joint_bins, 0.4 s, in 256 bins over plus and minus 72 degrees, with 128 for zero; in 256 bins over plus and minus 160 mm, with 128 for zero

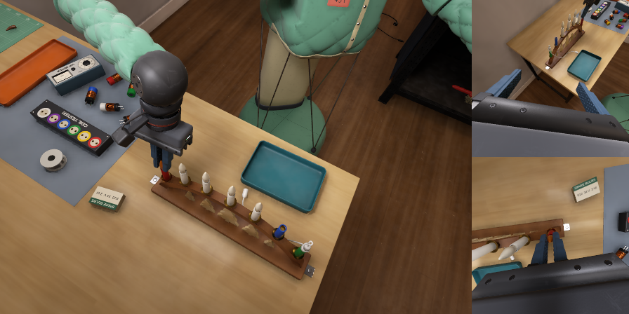R joints 85 89 -75 119 -100 92 64, 615 -600 143, 21 -15 -97, -56 -83 1, 12. L joints 74 24 -44 97 94 -80 142, 804 -62 335, 8 -78 -63, -95 13 -28, 110. Torso joints 523. Camera 916 -525 680, -48 14 -87, 17 98 7

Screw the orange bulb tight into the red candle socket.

149 124 106 126 127 139 172 20 128 128 128 128 128 128 128 255 127
